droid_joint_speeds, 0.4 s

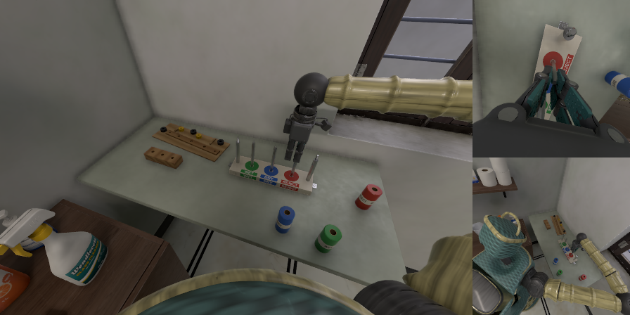R joints 134 68 54 129 -76 -85 -1, 543 -322 1026, 0 -1 -100, -84 55 0, 9. Torso joints 611. Base. Head -13 44. Camera 130 -20 1464, 71 -17 -69, -23 -97 0

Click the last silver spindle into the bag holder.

[-0.03, 0.00, -0.03, 0.00, -0.04, 0.04, 0.00, 1.00, -0.002, 0.000, 0.000, 0.000, 0.00, 0.00]
